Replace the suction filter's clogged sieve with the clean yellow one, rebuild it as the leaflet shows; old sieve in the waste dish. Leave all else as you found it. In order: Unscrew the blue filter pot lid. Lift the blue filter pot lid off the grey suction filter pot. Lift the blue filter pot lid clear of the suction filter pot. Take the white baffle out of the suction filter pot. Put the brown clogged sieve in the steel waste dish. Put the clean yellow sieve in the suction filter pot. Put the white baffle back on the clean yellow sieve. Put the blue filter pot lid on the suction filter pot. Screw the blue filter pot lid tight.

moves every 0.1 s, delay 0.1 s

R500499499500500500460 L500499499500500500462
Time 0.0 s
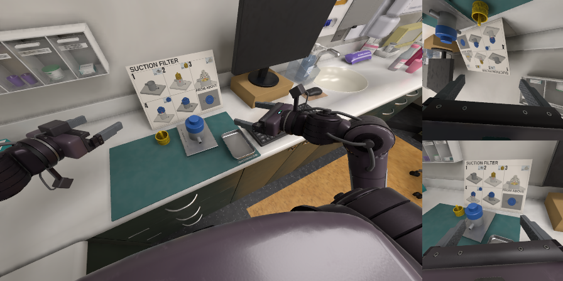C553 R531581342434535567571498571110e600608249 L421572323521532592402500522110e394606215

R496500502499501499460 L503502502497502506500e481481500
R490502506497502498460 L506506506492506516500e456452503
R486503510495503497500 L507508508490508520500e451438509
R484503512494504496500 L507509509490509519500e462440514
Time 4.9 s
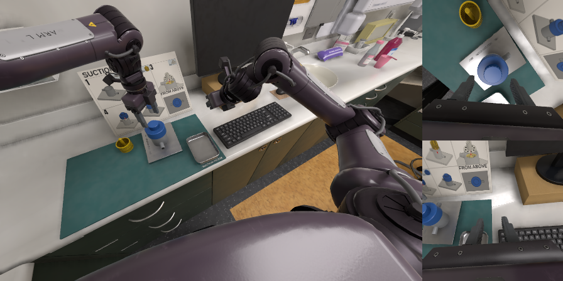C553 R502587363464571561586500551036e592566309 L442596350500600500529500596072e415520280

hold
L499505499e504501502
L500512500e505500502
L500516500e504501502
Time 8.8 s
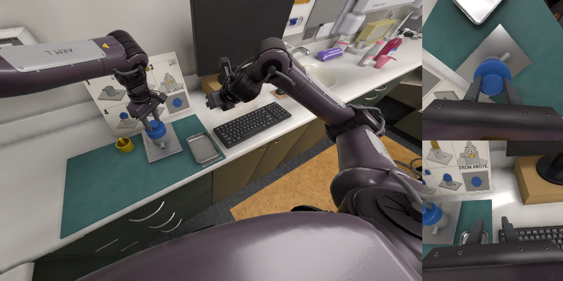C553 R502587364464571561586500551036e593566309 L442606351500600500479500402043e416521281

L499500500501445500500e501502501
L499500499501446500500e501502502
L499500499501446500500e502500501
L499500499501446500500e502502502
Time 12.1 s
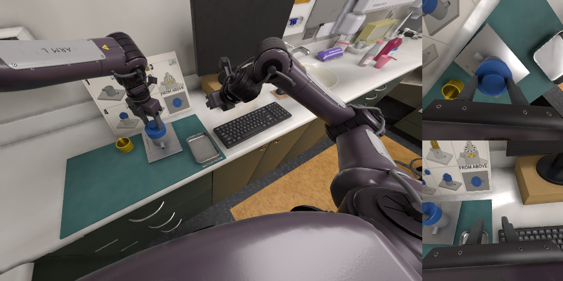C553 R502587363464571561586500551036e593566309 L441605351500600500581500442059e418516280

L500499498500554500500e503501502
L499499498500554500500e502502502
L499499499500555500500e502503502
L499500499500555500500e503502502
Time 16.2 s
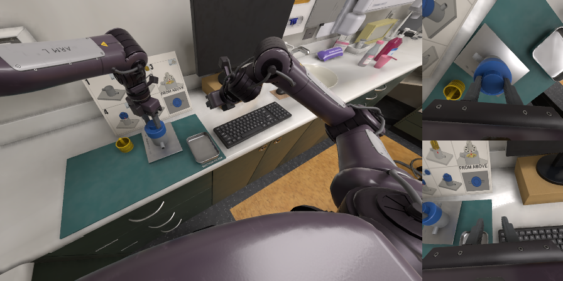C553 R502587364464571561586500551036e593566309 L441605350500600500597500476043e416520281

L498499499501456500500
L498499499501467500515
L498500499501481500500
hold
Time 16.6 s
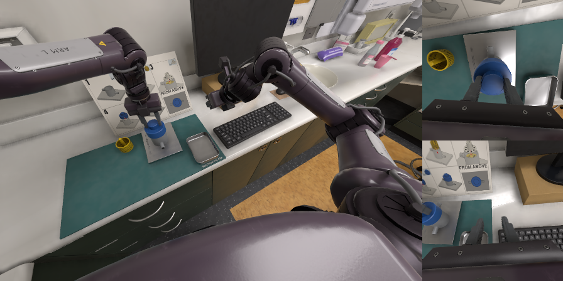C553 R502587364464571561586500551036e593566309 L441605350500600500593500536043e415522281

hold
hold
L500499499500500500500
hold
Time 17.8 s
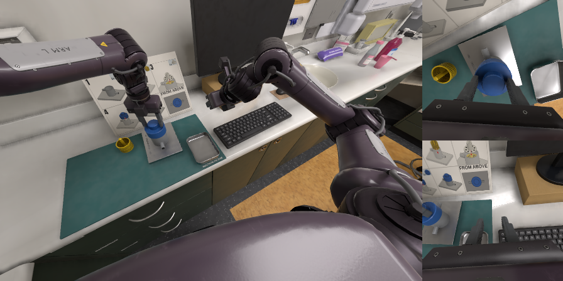C553 R502587363464571561586500551036e593566309 L441605351500600500595500470058e417519280

L499500498501554500500
L499499498501554500500e507494500
L499499498500555501500e505500502
L499499498500555501500e502504503
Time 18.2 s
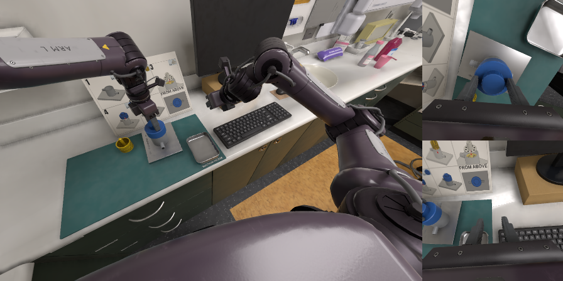C553 R502587363464571561586500551036e593566309 L441605351500600500551500414058e419515279

L499500499500554500500
L499500499500555500500e503502502
L500499498500555500500e502504503
L500499498500555500500e501504503
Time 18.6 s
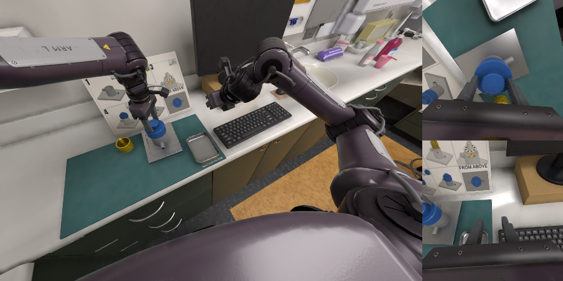C553 R502587363464571561586500551036e593566309 L441605351500600500471500404058e419515279

L499499498500555500500e503502502
L499500499500554500500e503501501
L500500499501555500500e502502502
L499499498501555500500e502502503
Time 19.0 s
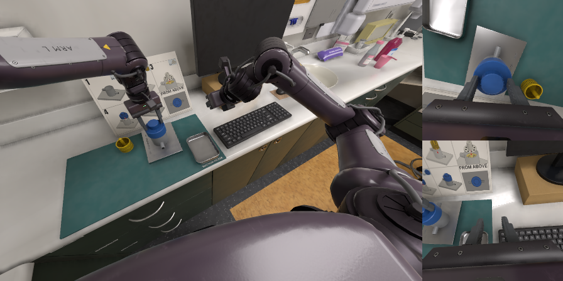C553 R502587363464571561586500551036e593566309 L441605351500600500409500458058e419515279

L499499498500553500500e503502502
L499499498500545500500e503503503
L500499498500534500500
L500499498500518500500
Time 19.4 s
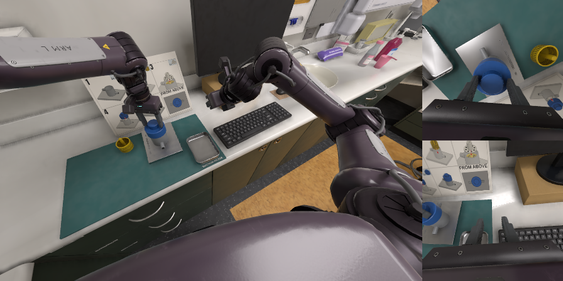C553 R502587363464571561586500551036e593566309 L441605351500600500403500524058e419515279

hold
L499500499
L499500499500500500460
L499500498500500500460
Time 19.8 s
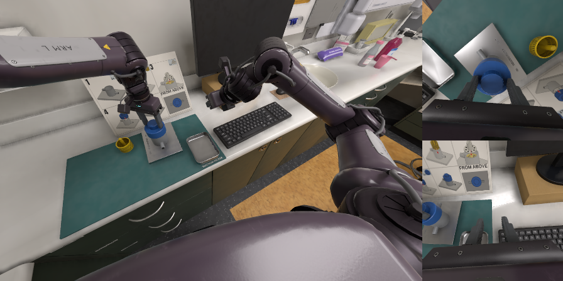C553 R502587363464571561586500551036e593566309 L441605351500600500404500529058e420514279

L500499498501500500460
hold
hold
L499500498500500500460
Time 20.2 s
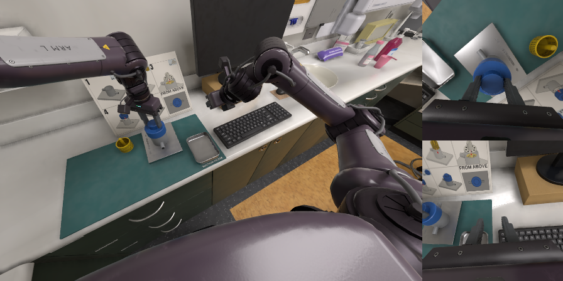C553 R502587363464571561586500551036e593566309 L441605351500600501404500529043e419514279

L498500499500500500490
L498500499500500500490
L498500499500497500490
L498500499500487500500
L499500499500474500500
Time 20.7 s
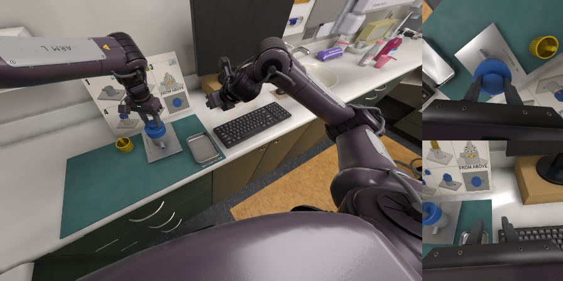C553 R502587364464571561586500551036e592566309 L441605351500600501401500516043e418515279

L499499499500460500500
L499499499500449500500
L499499499500445500500
L498499499500445499500e500507504
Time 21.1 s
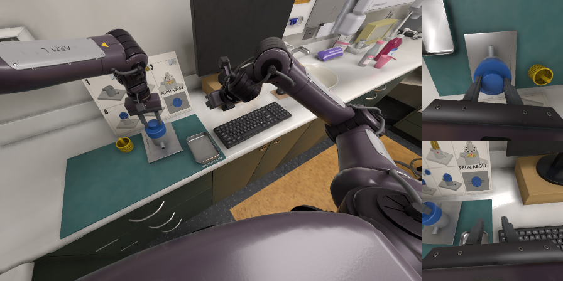C553 R502587364464571561586500551036e593566309 L441605351500600500417500444043e416520281

L499499499500445499500e503500502
L499499499500445500500e503502502
L499499499500445500500e502504502
L499499499501445500500e503500501
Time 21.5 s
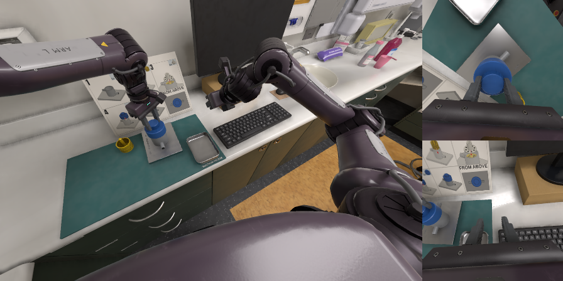C553 R502587364464571561586500551036e593566309 L441605351500600500486500401043e416520281

L499499499501445500500e503499501
L499499499501445500500e502502502
L499499499501445500500e502502502
L499499499501445500500e503499501
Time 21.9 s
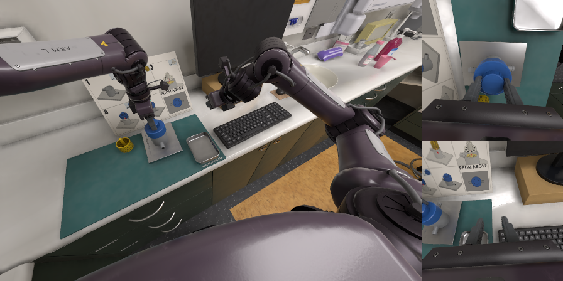C553 R502587364464571561586500551036e593566309 L441605351500600500556500417043e416520281

L499499499501445500500e502502502
L499499499501445500500e501502502
L499499499501445500500e502500501
L499499499501447500500e502502502
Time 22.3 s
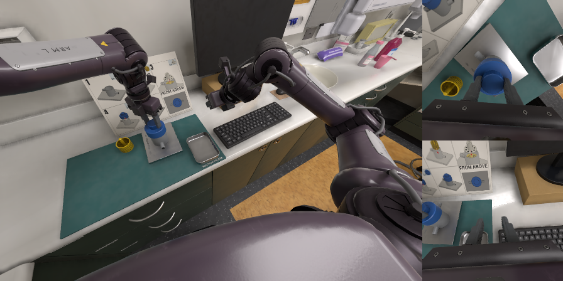C553 R502587364464571561586500551036e593566309 L441605351500600500600500495043e416519281

L498499499501455500500
L498498499501466500500
L499496499500482500500e503501502
L499494499500494500500e507495501
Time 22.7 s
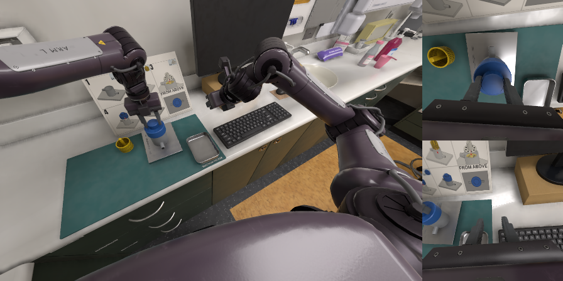C553 R502587364464571561586500551036e593566309 L441604351500600500593500536043e416521281

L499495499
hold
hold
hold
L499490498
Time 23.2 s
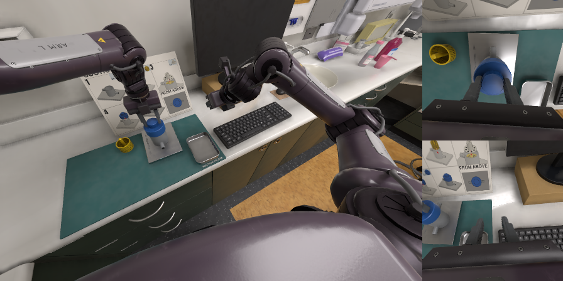C553 R502587363464571561586500551036e593566309 L441603351500600500593500536043e416519280

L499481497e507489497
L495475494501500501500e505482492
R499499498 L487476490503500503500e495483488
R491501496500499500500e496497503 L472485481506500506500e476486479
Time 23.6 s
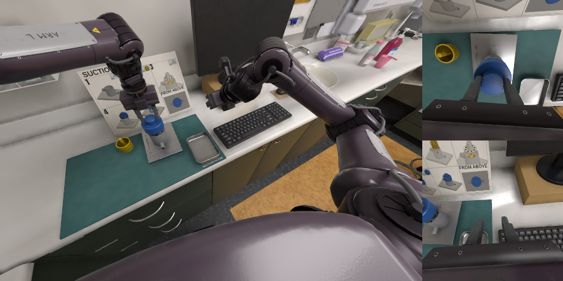C553 R502587363464571561586500551036e593566309 L440595349499600502593501536045e415512276

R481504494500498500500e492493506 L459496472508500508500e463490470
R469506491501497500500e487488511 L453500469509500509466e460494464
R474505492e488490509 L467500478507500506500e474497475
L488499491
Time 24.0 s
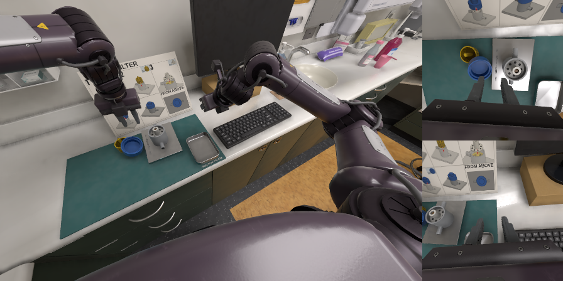C553 R493590361462570560585500553036e589562313 L423593339487598515593507537033e400509263

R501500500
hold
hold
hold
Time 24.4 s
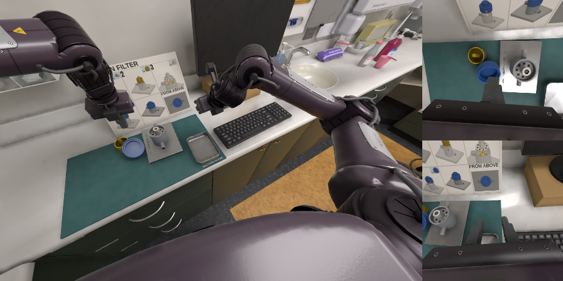C553 R492590361462570560585500553036e588562313 L422593338487598515593507537000e399509262

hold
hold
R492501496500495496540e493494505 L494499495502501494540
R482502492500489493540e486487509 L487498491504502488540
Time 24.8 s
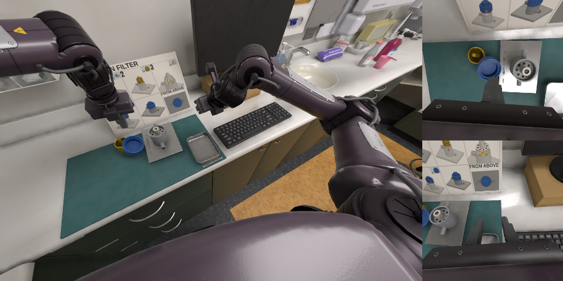C553 R492590361462571560584499554036e587561314 L422593338488598515593506536000e397510260

R468503487500485490540e477479514 L476498485505503483540
R458504483499483488540e466470517 L467497480506504480540
R452504481500481488540e460466515 L461496477506505478540e460531451
R450506480500480489540e458465511 L460495476506504478540e468536454
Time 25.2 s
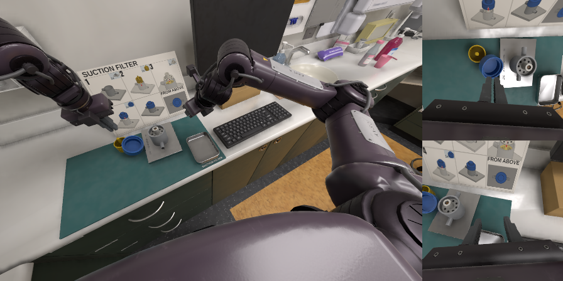C553 R477592356461577550568488572058e574549320 L411592332515596522593479531019e379520240

R451507480499480490540e454467507 L460495476506504479540
R452506481499480491528e453478504 L461494476506504479531
R453507481500479492500e453492502 L464493477506504479500
R454510481500479493500e454497499 L468493480506504480500
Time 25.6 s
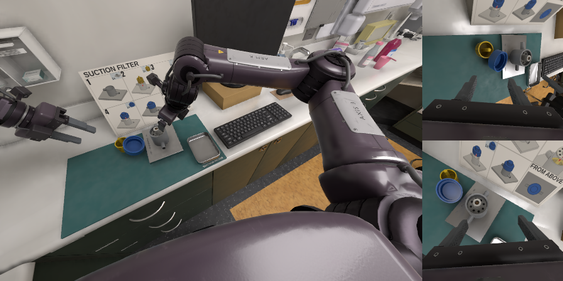C553 R452596347460584535536479591108e554539323 L391589321550581529580443521072e372531225

R454513481500479493500e453499496 L476494485505503482500
R455516482500479494500 L485496489504503486500
R459519483500479495500 L494497494502502492500
R465519485500479495500
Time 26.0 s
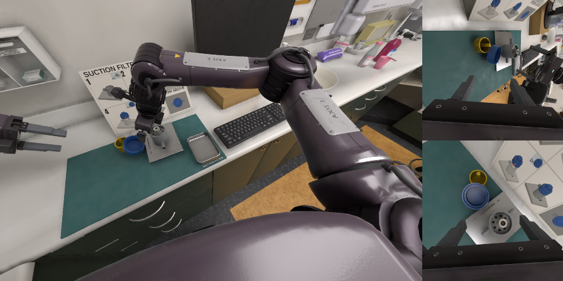C553 R435602341459588523507478597108e535539320 L383588316567567532567427514072e372533224

R474514488500481497500
R484510491500485498500
R493505495500492499500
hold
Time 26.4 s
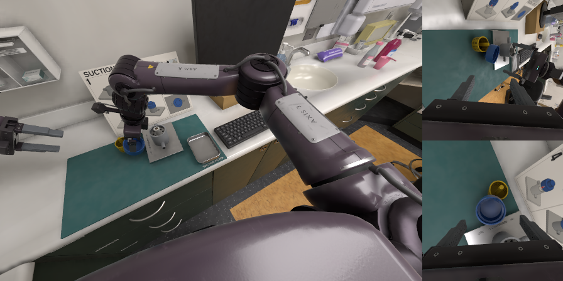C553 R424608336460591513481478596108e525540317 L383588316568567531566426514072e372533224

hold
hold
hold
hold
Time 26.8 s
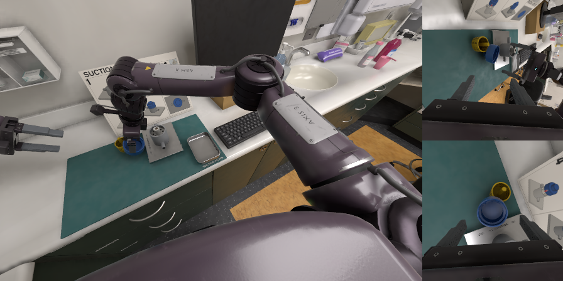C553 R423608336459591512481478596108e525540317 L383588316568567531566426514072e372533224

R502499499 L503499500
hold
hold
hold
R499507500
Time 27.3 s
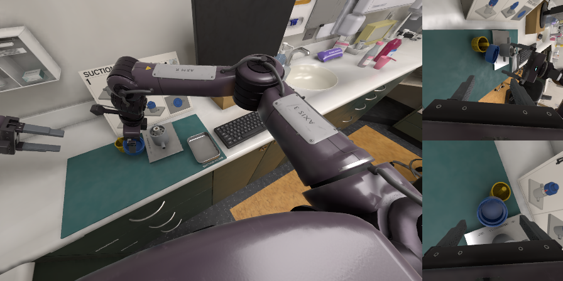C553 R424608336459591512481478596108e526540317 L383588317568567531566426514072e372533225

R496516502499499500500
R494520502
R493520502
R493519502
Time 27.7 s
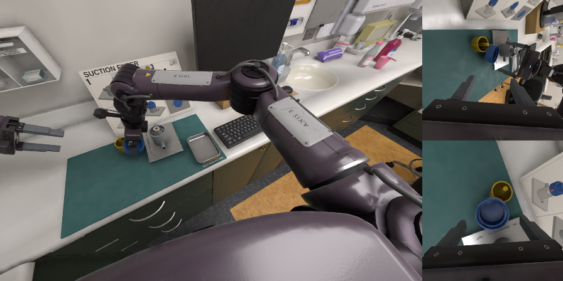C553 R421617338460591511480480596108e522544316 L383588317568567531566426514072e372533224

R493517501
R494515501
R495513500500500501460
R498508500500500500460
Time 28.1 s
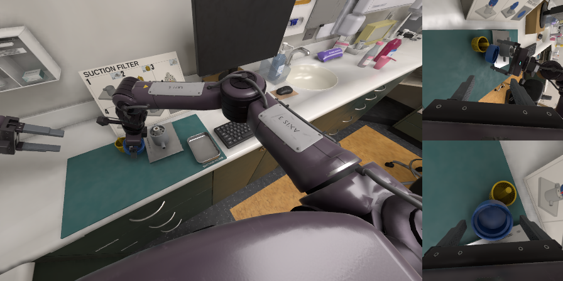C553 R417624338459591511480480596108e518548315 L383588317568567531566426514072e372533224

R500503500500500500460
hold
R502499499
R502499499500500500460
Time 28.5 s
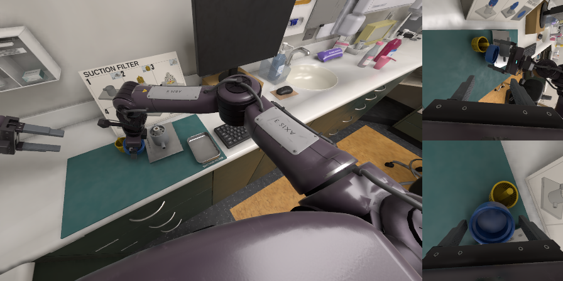C553 R417625339459591511480480596090e517548314 L383588317568567531566426514072e372533224

R502499499500500500460
R502499499501500500490
R502499499501500500490
R501499499500500500490
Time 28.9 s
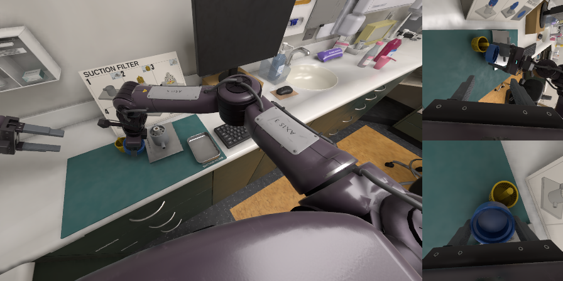C553 R417625339459591511480479596080e517548314 L383588317568567531566426514072e372533225

hold
hold
R502499499
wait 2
R502492499 L509496498502499499500
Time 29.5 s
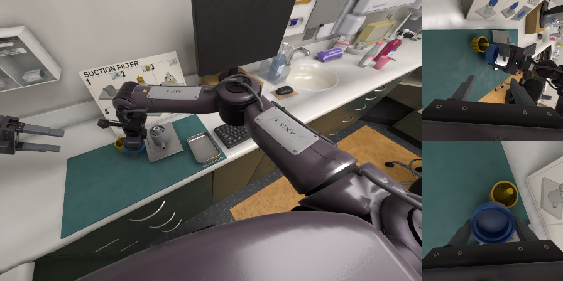C553 R417625339460591511480479596080e517548314 L383588317568567531566426514072e372533225

R502483499 L518493497503499497500
R501472498 L528489496504499495500
R501465498499500502500 L537486496504499494500
R501459497496498508500 L544483495504498494500
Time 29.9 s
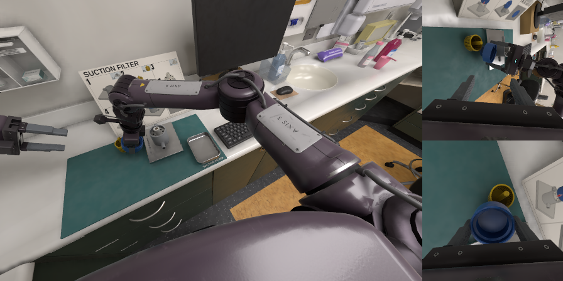C553 R417616338459591511480479596080e519543314 L392584316571562535562422512072e371540216

R501456496493495516500 L548482495504498494500
R504457494489492523500 L549482495505499494500
R508459491487491528500 L549482495505499494500
R515464487486491530500 L549483495504499494500
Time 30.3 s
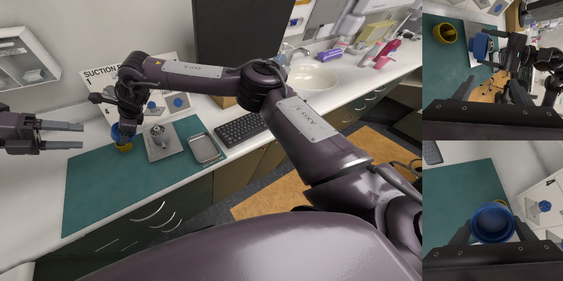C553 R417598337436577497477485596080e538546322 L412577314575553540555417508072e371547206

R523469484486490530500 L548483494504499493500
R530474481486490531500 L544483494505499493500
R535477479486490531500 L538485495505498494500
R538479479487490530500 L529488496504498495500
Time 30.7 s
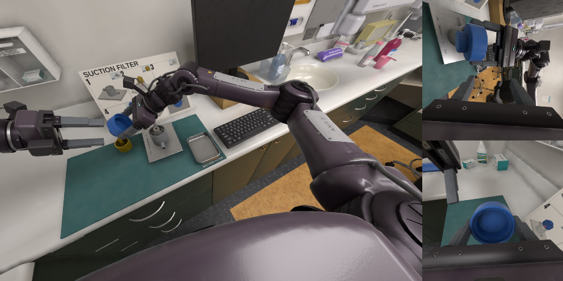C553 R427585329412539474468492595080e564565321 L432570312578543545546412503072e372550201

R540480479486490530500 L520492497503499496500
R538481481486490531500 L510496499502500497500
R535483483487490530500 L503499499
R528487487488492526500
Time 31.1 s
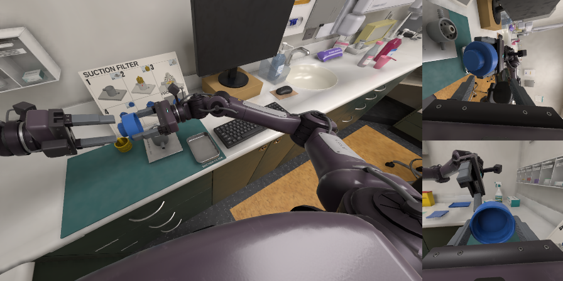C553 R443577321410492458458493591080e577582312 L438567311580537547542409501072e371551199

R520491491490493521500
R511495495494496512500
hold
R501499498500500501500
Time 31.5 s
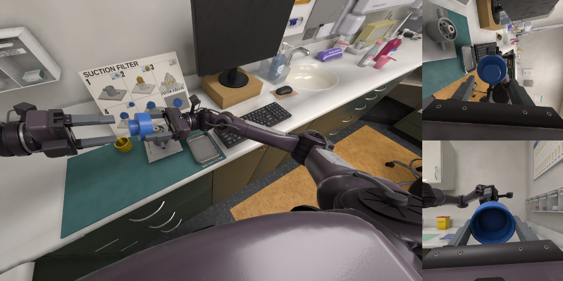C553 R450573318419465454453492588080e578590307 L438567311580537547541409501072e372551199

hold
L503499500
L508502504500501500500
L513505508500501499500
